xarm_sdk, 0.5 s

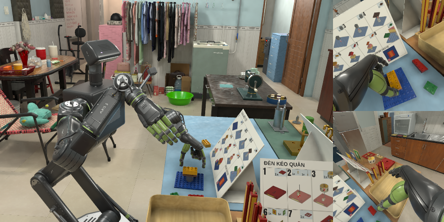R 528 -295 353, 50 41 -76, 64 -77 0, 96, tips 15 -12 123, 21 106 124, 4 106 125, -13 107 122, -28 104 102. L 542 -48 96, 7 -24 -97, -96 -28 0, 56, tips 16 2 124, 16 -94 125, 6 -43 70, -10 -41 60, -21 -39 54. Base. Camera 850 -1145 739, -35 88 -33, 92 38 3
right.set_servo_cartesian([527.6, -294.9, 352.6, 179.6, -40.3, 40.3])
right.set_gripper_position(850)
right.move_thumb(15.0, -12.1, 123.1)
right.move_index(21.1, 105.7, 124.2)
right.move_middle(4.0, 106.3, 125.3)
right.move_ring(-12.5, 106.7, 121.6)
right.move_little(-28.1, 104.4, 102.2)
left.set_servo_cartesian([541.9, -48.4, 95.8, 179.9, -14.1, -74.0])
left.set_gripper_position(494)
left.move_thumb(15.6, 2.1, 124.4)
left.move_index(15.5, -94.3, 125.4)
left.move_middle(6.1, -43.1, 69.7)
left.move_ring(-10.0, -40.8, 59.8)
left.move_little(-21.4, -39.3, 54.3)
base.move(0.0, 0.0, 0.0)

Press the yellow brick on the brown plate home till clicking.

right.set_servo_cartesian([528.2, -295.5, 352.1, 179.6, -40.3, 40.3])
right.move_thumb(14.9, -12.0, 123.1)
left.set_servo_cartesian([581.3, -41.1, 97.5, 180.0, -0.5, -74.1])
left.set_gripper_position(481)
left.move_thumb(15.6, 1.0, 124.4)
left.move_index(15.6, -94.8, 125.4)
left.move_middle(6.1, -43.3, 74.1)
left.move_ring(-9.9, -40.5, 65.7)
left.move_little(-21.4, -39.9, 58.3)
base.move(0.1, -0.1, 0.0)
